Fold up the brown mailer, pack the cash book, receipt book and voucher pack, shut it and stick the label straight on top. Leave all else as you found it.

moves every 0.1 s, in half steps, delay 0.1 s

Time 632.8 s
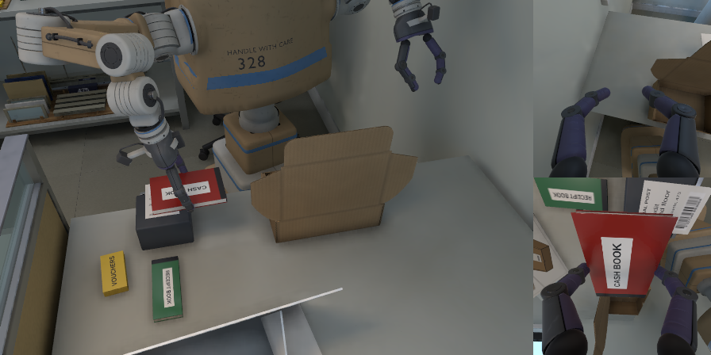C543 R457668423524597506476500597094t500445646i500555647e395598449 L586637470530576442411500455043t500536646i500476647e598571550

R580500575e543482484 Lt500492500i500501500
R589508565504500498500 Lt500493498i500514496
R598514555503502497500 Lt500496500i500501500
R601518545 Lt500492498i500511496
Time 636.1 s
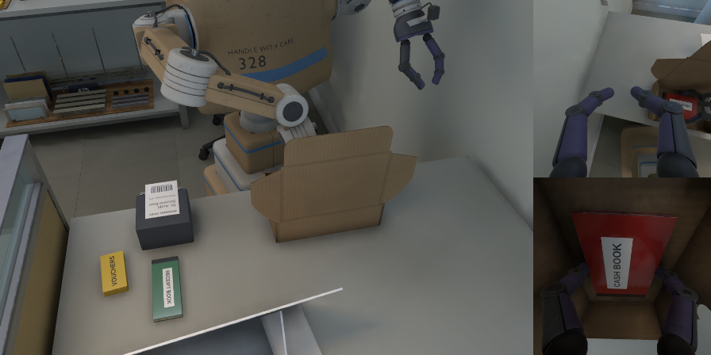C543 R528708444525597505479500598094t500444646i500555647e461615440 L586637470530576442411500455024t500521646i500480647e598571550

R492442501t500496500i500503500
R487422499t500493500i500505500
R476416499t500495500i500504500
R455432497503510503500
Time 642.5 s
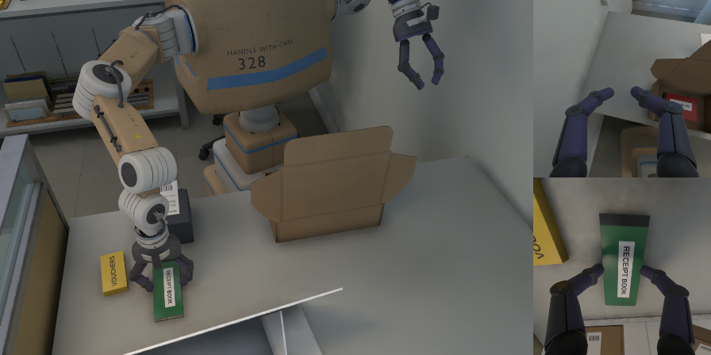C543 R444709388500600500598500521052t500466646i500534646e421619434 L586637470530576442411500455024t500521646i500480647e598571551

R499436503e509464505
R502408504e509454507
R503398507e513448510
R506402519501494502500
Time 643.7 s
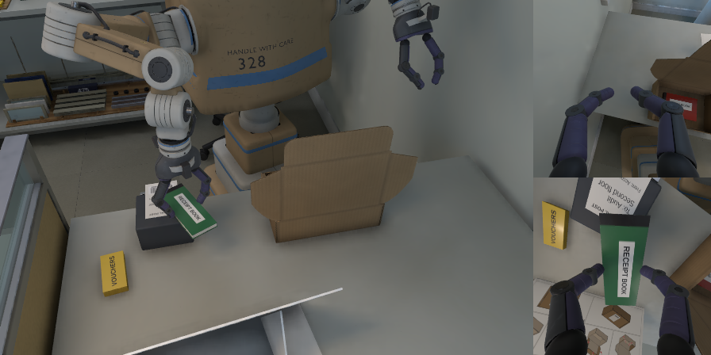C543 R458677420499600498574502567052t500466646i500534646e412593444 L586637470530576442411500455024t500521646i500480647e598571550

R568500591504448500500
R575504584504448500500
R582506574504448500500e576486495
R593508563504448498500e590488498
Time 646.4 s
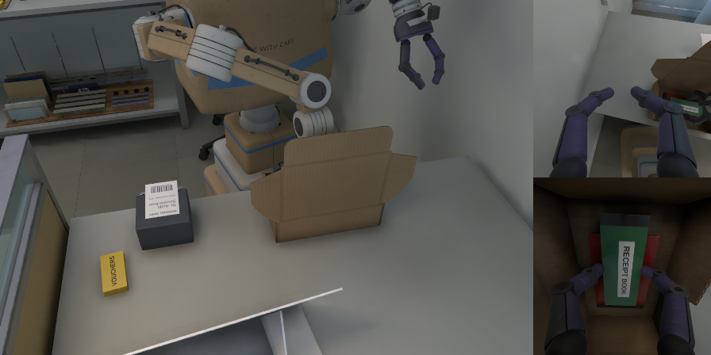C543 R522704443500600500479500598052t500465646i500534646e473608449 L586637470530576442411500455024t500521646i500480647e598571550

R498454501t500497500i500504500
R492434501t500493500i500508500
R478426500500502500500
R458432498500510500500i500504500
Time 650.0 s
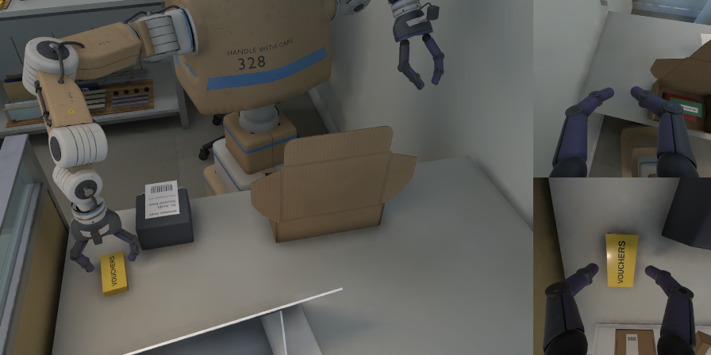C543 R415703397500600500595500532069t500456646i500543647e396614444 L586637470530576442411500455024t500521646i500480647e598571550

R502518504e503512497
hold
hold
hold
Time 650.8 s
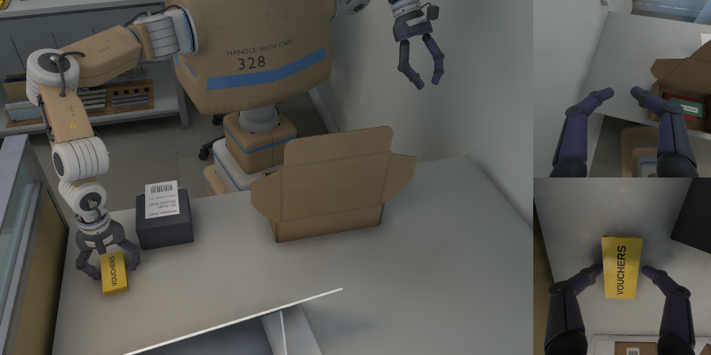C543 R414709397500600500595500532053t500465646i500535647e395617443 L586637470530576442411500455024t500521646i500480647e598571551

Rt500503499i500496499
Rt500508498i500488497
Rt500513496i500479494
Rt500516495i500477493
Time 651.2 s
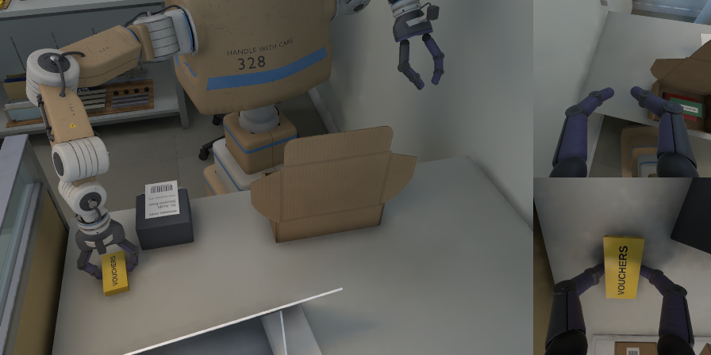C543 R414709397500600500595500532045t500469646i500531646e395617443 L586637470530576442411500455024t500521646i500480647e598571550

Rt500517495i500476493
Rt500516496
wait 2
R501466502
R501434502
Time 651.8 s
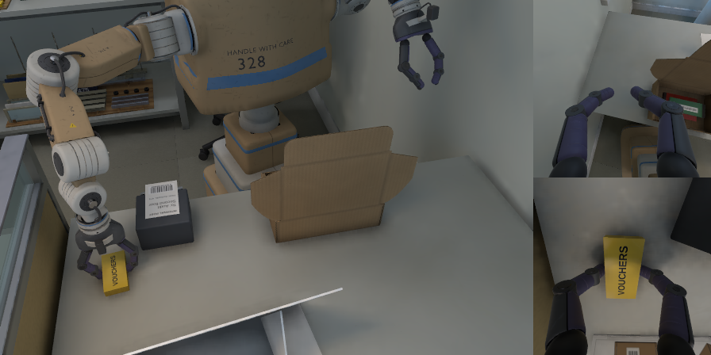C543 R414709397500600500595500532044t500470646i500530646e395617443 L586637470530576442411500455024t500521646i500480647e598571551

R502406504
R502398506
R516402513501494502500
R535422522501488502500
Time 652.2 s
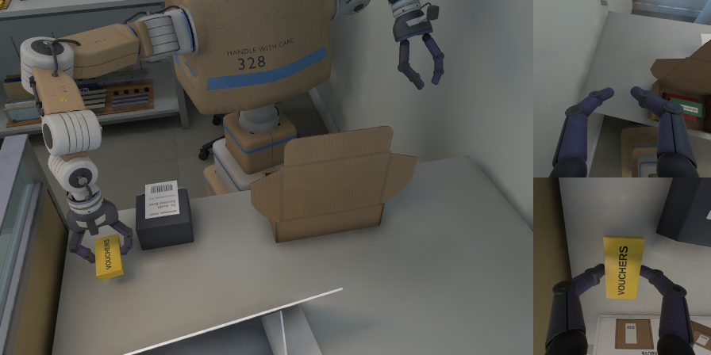C543 R415692397500600499595500532044t500470646i500530646e394611445 L586637470530576442411500455024t500521646i500480647e598571551

R558452537501478502500e519454505
R580476552503468501500e522462502
R591490560503462501500e529468497
R595494563503460501500
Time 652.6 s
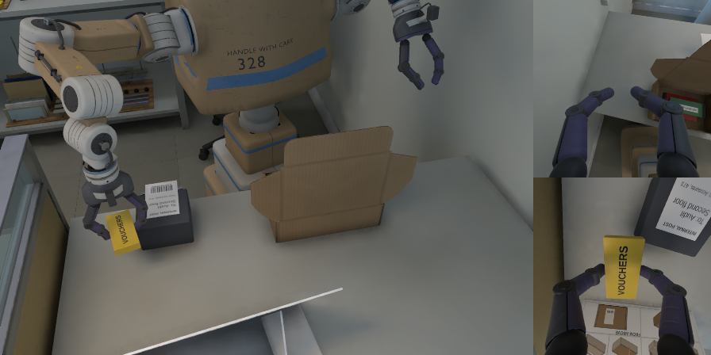C543 R426681404499600500589501546044t500470646i500530646e397601447 L586637470530576442411500455024t500521646i500480647e598571551

R597496564502458499500
R597496564502458499500
R599498563501458497500
R601498562501458497500
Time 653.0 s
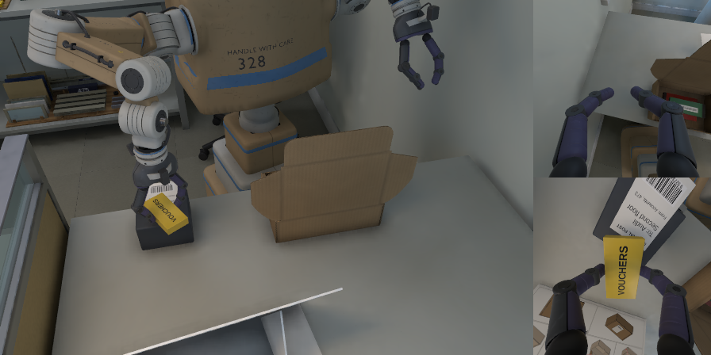C543 R446681416498600500571502570044t500470646i500530646e404597445 L586637470530576442411500455024t500521646i500480647e598571550

R602498560501458497500e575482487
R603498557501458497500e584480489
R604500553503458497500
R607500549503456497500
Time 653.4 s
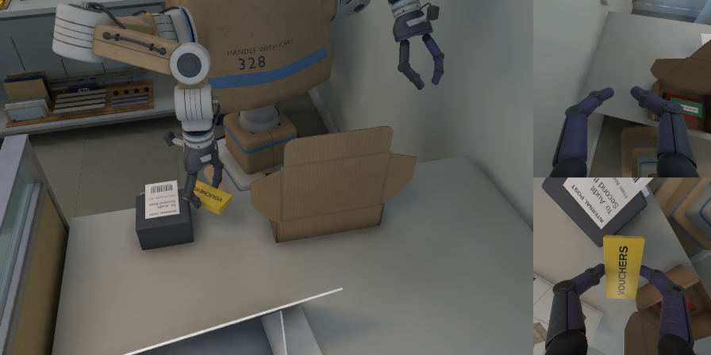C543 R467681428499600499547501588044t500470646i500530646e419593442 L586637470530576442411500455024t500521646i500480647e598571550

R607504545501458497500
R610504541499458498500
R607506534499460498500
R609508529501460497500
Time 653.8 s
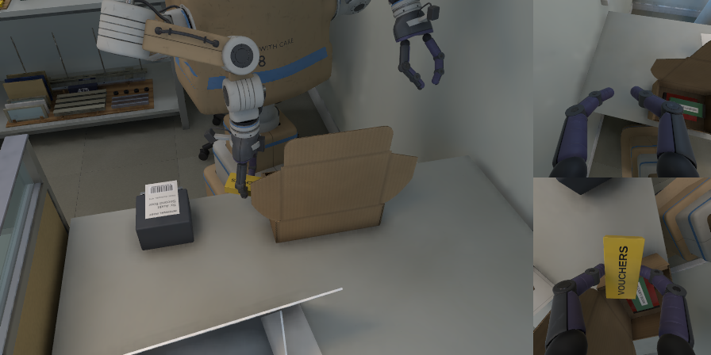C543 R490682437499600500518501598044t500470646i500530646e439592442 L586637470530576442411500455024t500521646i500480647e598571550

R607510523501462497500
R605516520499464498500
R585530513499470498500
R565544506499478498500
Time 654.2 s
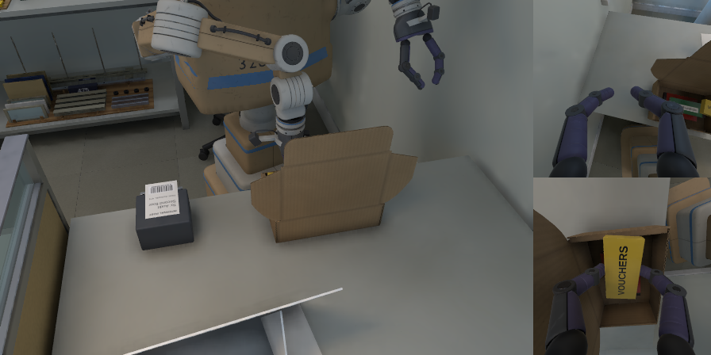C543 R513685442499600500490500599044t500470646i500530646e462595447 L586637470530576442411500455024t500521646i500480647e598571550

R536558503499488498500
R513562501
R499550498
R497534499
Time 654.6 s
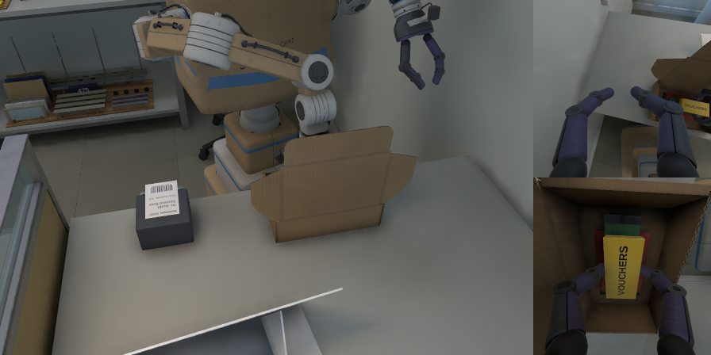C543 R522696443499600501479499598044t500470646i500530646e472604450 L586637470530576442411500455024t500521646i500480647e598571550

R496516502
hold
hold
hold
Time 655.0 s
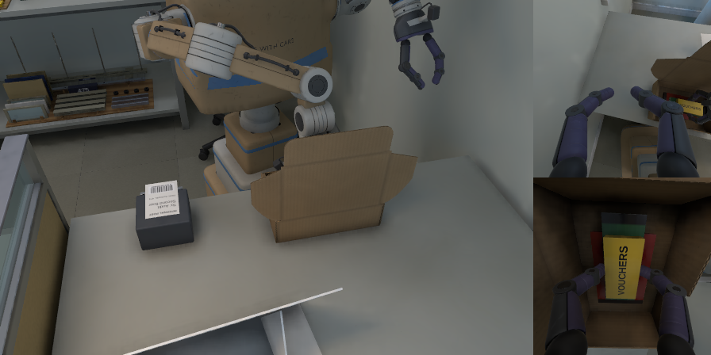C543 R522701443500600500479500598044t500470646i500530646e473607449 L586637470530576442411500455024t500521646i500480647e598571550

hold
hold
R495498498
hold
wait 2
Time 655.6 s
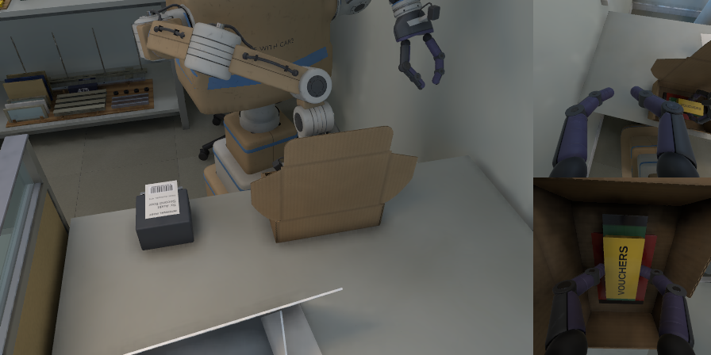C543 R522701442500600500479500598044t500470646i500530646e472607449 L586637470530576442411500455024t500521646i500480647e598571550

Rt500508498i500488497 L502490495497488514500
R496492502t500499500i500499500 L505482487493476531500
R496470502t500498500i500502500 L509476481493464546500
R497444503t500496500i500504500 L511474478493458552500
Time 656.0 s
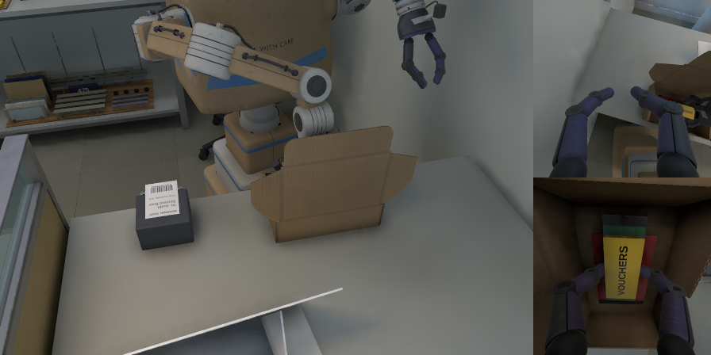C543 R522701443500600500479500598046t500469646i500531646e472607449 L587636469526578443415490448024t500521646i500480647e600572551

R496422506500500496500t500495500i500505500 L511474478495452556500
R494412511502500488500e461444501 L508476482497452555500
R489404515504502477500 L506478482499450556500
R487404521505504465500 L505480485499450556500
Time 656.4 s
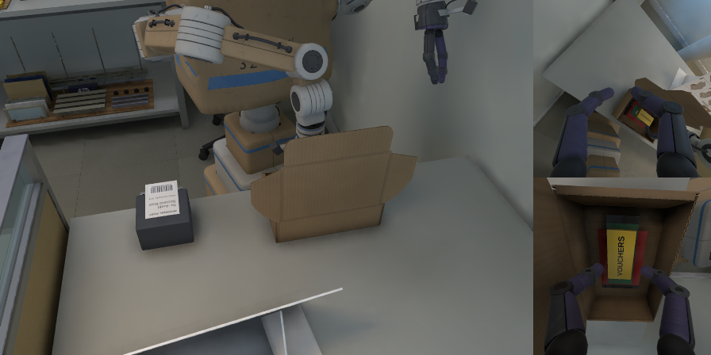C543 R522687443504600500480501598056t500463646i500536646e467597449 L589631464512584447448460425024t500521646i500480647e603575550

R486412519509506453500 L504484488502450553500
R485418515512508445500 L504486490505448554500
R487432512513506447500 L503488490509448553500e501510482
R493448509510504457500 L503488492510450552500e495502487
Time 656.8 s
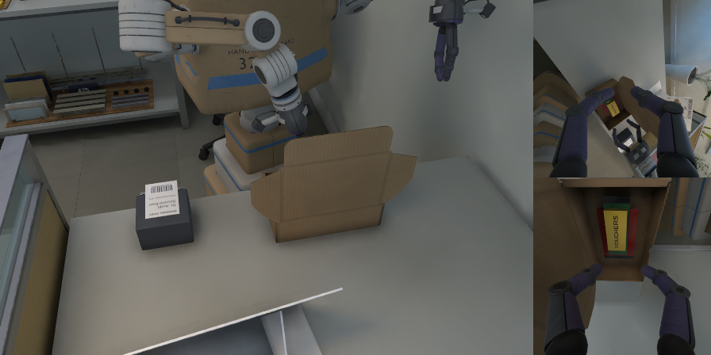C543 R520668447535593504484502599057t500463646i500537646e441592442 L590628461496587450499450413024t500521646i500480647e606579548

R499468507506502474500 L504488494513448553500e496504484
L505490496515450552500e501510480
R501498502 L507492495517450551500e498508479
L507492495518452549500e495508478
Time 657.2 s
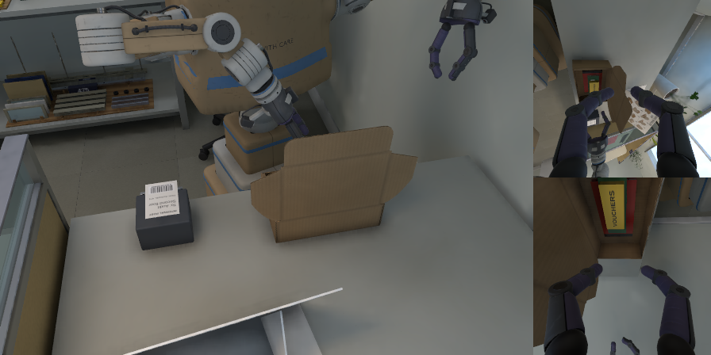C543 R520661448554584507486501599057t500463646i500537646e427596440 L591626459478587455553472420024t500521646i500480647e605580544

L503492497517458541500e494506481
L501494497515468533500e493504483
L500496500508480519500
hold
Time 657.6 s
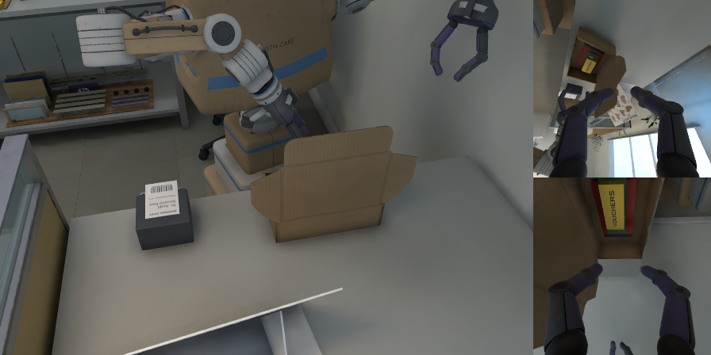C543 R520661448554584507486500599057t500463646i500537646e427596440 L592625458467584457576497436024t500521646i500480647e605581542

L499498503500500500500
hold
hold
hold
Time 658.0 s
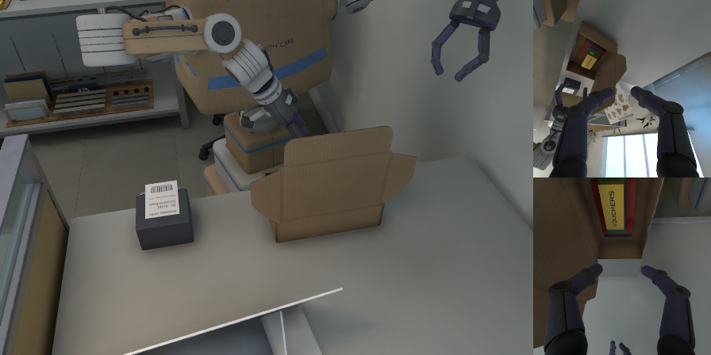C543 R520661448554584507486500599057t500463646i500537646e427596440 L592625458466584457579500438024t500521646i500480647e605581542

hold
R499498503
R500498504
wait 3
B498500496
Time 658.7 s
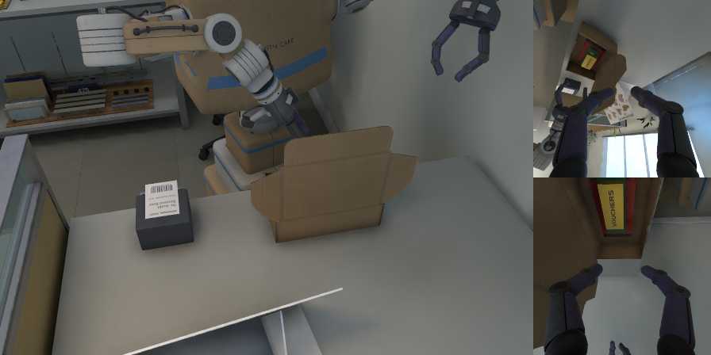C543 R520661449554584507486500599057t500463646i500537646e428596440 L592625458466584457578500438024t500521646i500480647e605581542

B493500483
L495496504 B486501466
B479503450
B474503440
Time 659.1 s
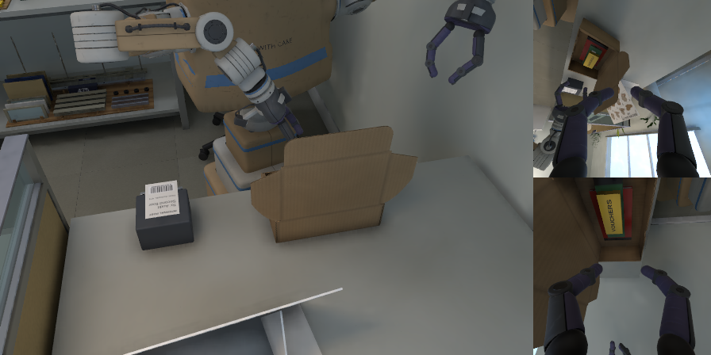C543 R514661450554584505491500600057t500463646i500537646e421596446 L586625455464584459575500434024t500521646i500480647e603581539

B472503436
B474503438
B477503446
B483502460
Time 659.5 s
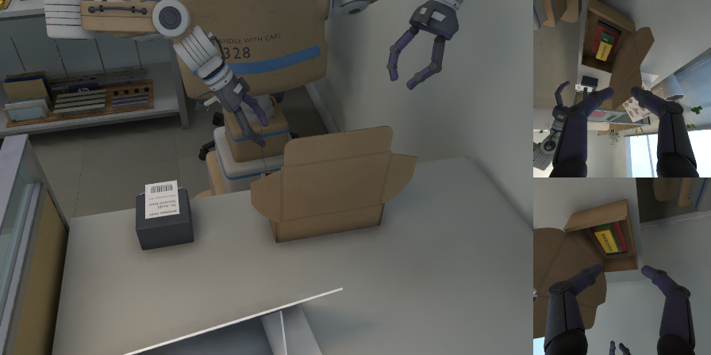C543 R492661458554584495509501600057t500463646i500537646e401596470 L564624451458584466562500422024t500521646i500480647e597581529

B491500479
hold
hold
hold
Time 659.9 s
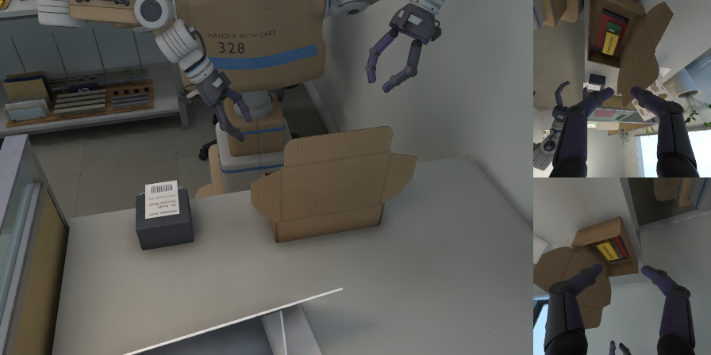C543 R484661462553584491517500599057t500463646i500537646e393596482 L555625449455584470556500417024t500521646i500480647e593581525

R500496504
hold
hold
hold
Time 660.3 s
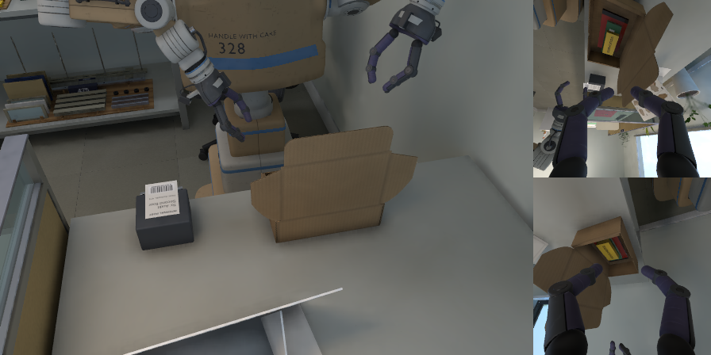C543 R484661462553584491517500599057t500463646i500537646e393596482 L555625449455584470556500417024t500521646i500480647e593581526

R495500476t500507500i500493500 L517518499
R490502448t500512500i500488500 L538542497
R484504424t500512500i500488500 L556560494
R483504412 L566570492
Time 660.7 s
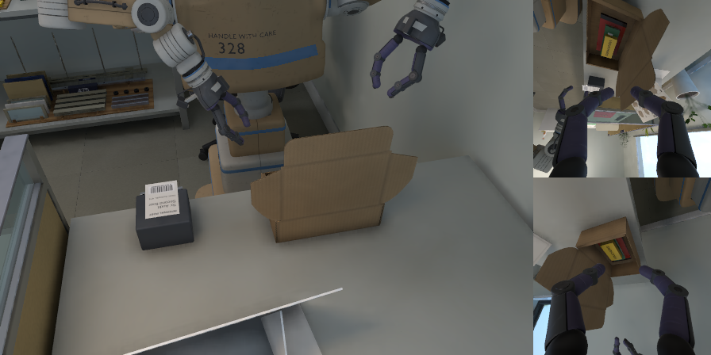C543 R483661457553584491517500599045t500469646i500531647e394597481 L559629449455584470556500417024t500521646i500480647e596583526

R480506404500502500500t500504499i500493498 L572576492
R480506404t500504500i500496500 L570576491
R483504405t500504499i500495499 L567572490
R489504409497502499500t500509497i500487496 L562570488
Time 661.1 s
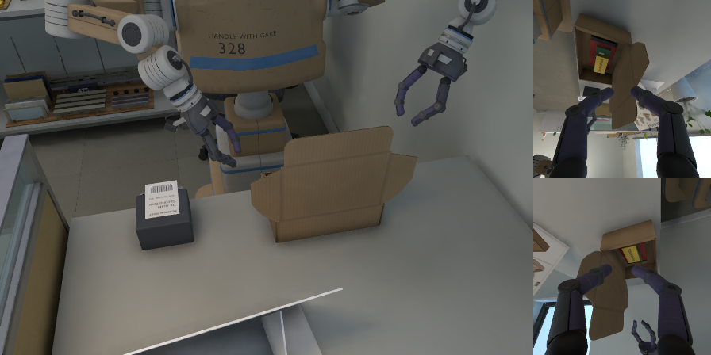C543 R479663436553584492517499599027t500477645i500521646e398600478 L574645446455584470556500417024t500521646i500480647e603592525

R503504423t500502500i500497500 L544556480
R514506440t500505499i500492498 L525540470499500498500
R527510461t500496502i500506503 L497526467
R535516479 L476522469
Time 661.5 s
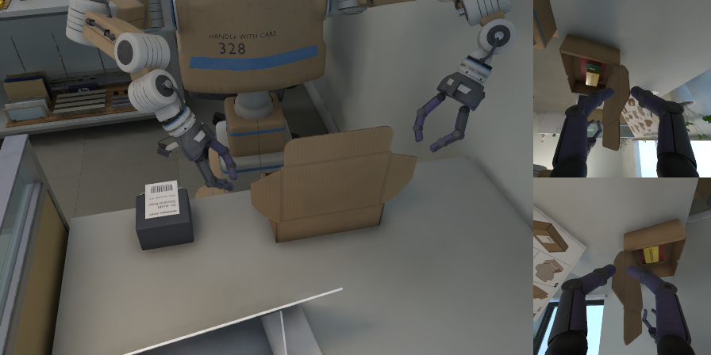C543 R480665419554584491517499599014t500483644i500514644e411602475 L584658441455584470556501417024t500521646i500480647e602598520

R538524493 L466524475
R535526501 L463526483498500501500
R532524504 L465524488
R526518505 L471520492
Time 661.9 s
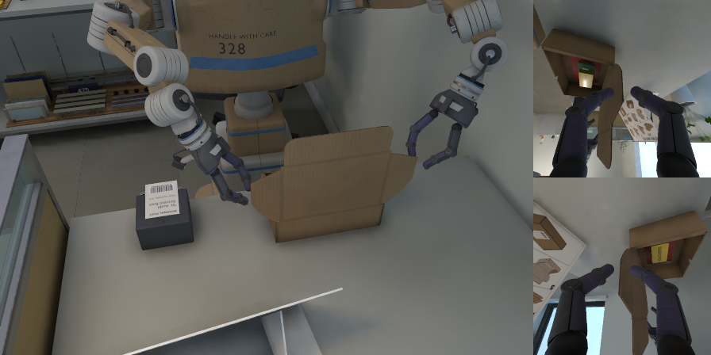C543 R487670416553584491517500598023t500480646i500519647e420606473 L579664435455584470555500417024t500521646i500480647e598602514

R512510504 L484510498
L492500501
hold
hold
hold
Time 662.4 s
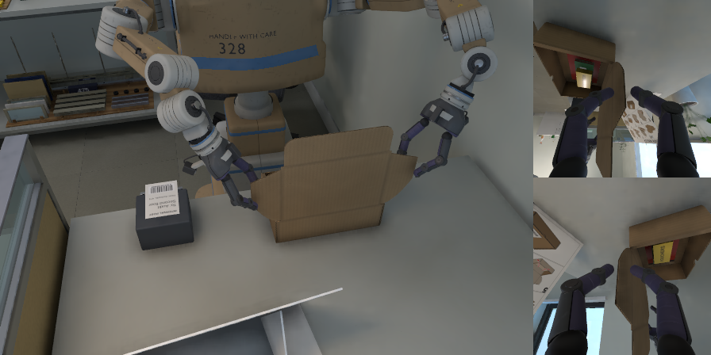C543 R491673416554584490518500598023t500480646i500519647e423608473 L575667434454584470555500417024t500521646i500480647e598604513

hold
R496498506
R494496507 L496498506
hold
hold
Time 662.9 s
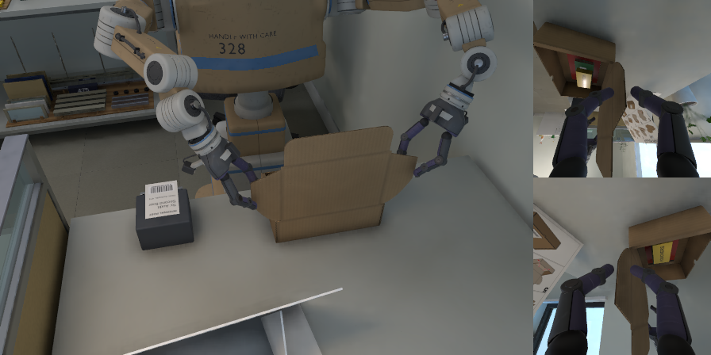C543 R491672416554584490518500598023t500480646i500519647e423608473 L575667434454584470555500417024t500521646i500480647e598604513

hold
Rt500504500i500495500 Lt500495500i500505500
hold
R497498503t500504500i500494500 Lt500495500i500505500
Rt500504500i500494500 Lt500495500i500505500
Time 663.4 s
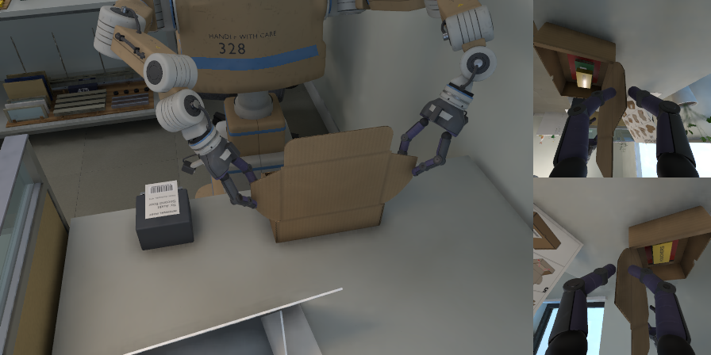C543 R491672416554584490518500598016t500483646i500516647e422608473 L575667434454584470555500417016t500516646i500484647e598604514

Rt500504500i500494500 Lt500495500i500505500
Rt500504500i500494499 Lt500495500i500505500
Rt500504500i500494499 Lt500495500i500505500
Rt500504500i500495500 Lt500495500i500505500
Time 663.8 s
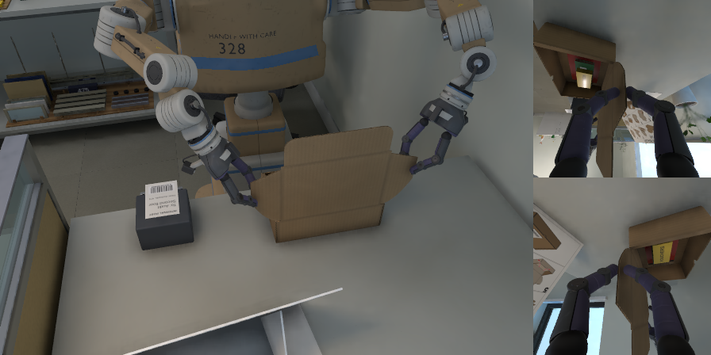C543 R491672416554584490518500598004t500488646i500509646e423608473 L575667434454584470555500417004t500510646i500490647e598604514

Rt500501500i500498500 Lt500499500i500503500
Rt500510495i500485492 Lt500490495i500516492
Rt500522488i500469480 Lt500478487i500532480
Rt500530480i500459467 Lt500469479i500542467
Rt500528482i500461469 Lt500471480
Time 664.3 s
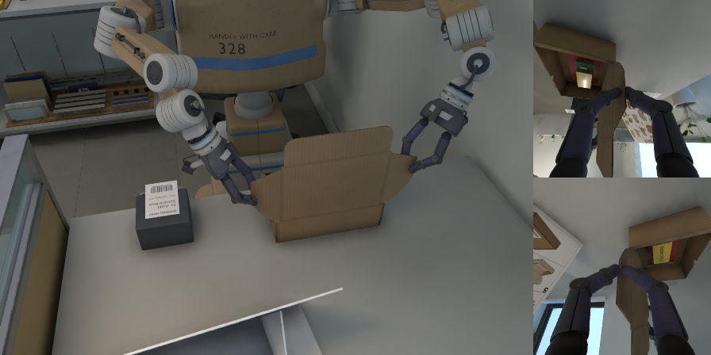C543 R491673416554584490517500598000t500491645i500506646e423608473 L575667434454584470555500417000t500507646i500493646e598604514

Rt500528482i500460469 Lt500471480
Lt500471481
hold
L499496503
hold
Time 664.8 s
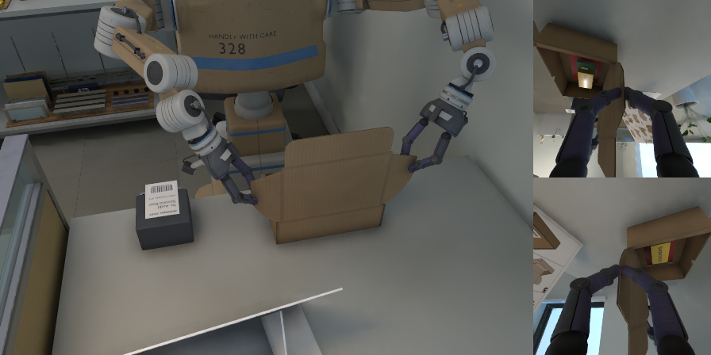C543 R491672416554584491517500598000t500492645i500505645e423608473 L575667434454584470555500417000t500506645i500493646e598604513

hold
R495498513500510500500 L496496512499490498500
R494498522500520500500 L494496522500480500500
R496498532500530500500e457494500 L487496531500470500500
